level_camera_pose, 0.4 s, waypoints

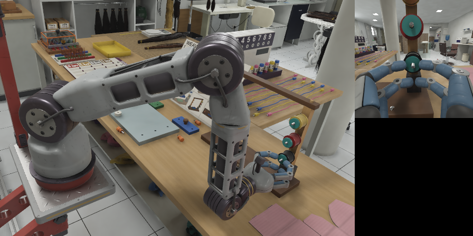R 367 543 690, 81 -9 58, 58 0 -81, 22, tips 18 -21 130, 18 17 131, -18 9 128, -18 -9 128. Base. Camera 648, 4 51 86, 100 -8 0
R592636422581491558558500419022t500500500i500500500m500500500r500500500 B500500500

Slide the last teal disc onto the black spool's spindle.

R592636423581491558558500419020 B500501500
